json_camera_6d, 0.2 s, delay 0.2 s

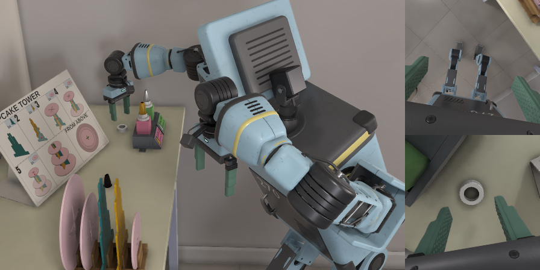R -306 -78 2140, 0 86 51, -61 40 -68, 57. L 27 96 1309, -1 86 51, -54 -43 72, 110. Base. Camera 1096, 0 -86 -51
{"right": {"position": [-0.306, -0.078, 2.140], "rotation": [0.794, 0.308, -0.524, -0.608, 0.404, -0.684], "gripper": 0.057}, "left": {"position": [0.027, 0.096, 1.309], "rotation": [-0.842, 0.271, -0.467, -0.540, -0.433, 0.722], "gripper": 0.110}, "base": [0.000, 0.000, 0.000]}

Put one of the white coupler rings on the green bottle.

{"right": {"position": [-0.304, -0.063, 2.147], "rotation": [0.793, 0.309, -0.525, -0.610, 0.403, -0.682], "gripper": 0.057}, "left": {"position": [0.027, 0.096, 1.309], "rotation": [-0.842, 0.272, -0.466, -0.540, -0.433, 0.722], "gripper": 0.110}, "base": [0.000, 0.000, 0.000]}
